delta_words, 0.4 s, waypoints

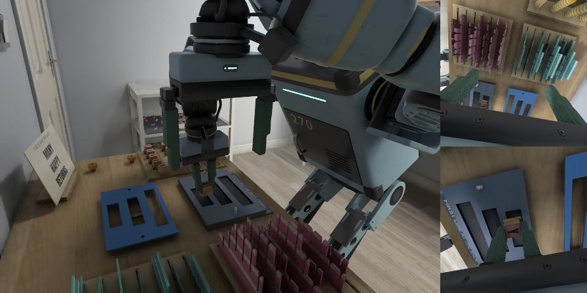R -28 337 583, 7 100 4, -90 8 -43, 23. L 3 143 332, 0 100 -1, -91 0 -42, 110. Base. Camera 398, 1 38 92, 100 -3 0

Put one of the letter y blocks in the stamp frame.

R right 2 down 2 near 3 cw 1 close 11 L right 0 B500500500
